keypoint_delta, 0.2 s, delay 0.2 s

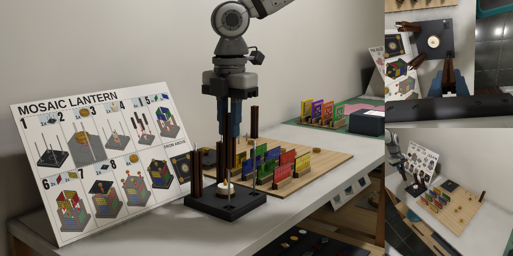R 72 223 866, 0 100 0, 74 1 -67, 19. Camera 423, -1 24 97, 100 2 0

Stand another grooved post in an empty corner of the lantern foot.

R500576500506499493492499506
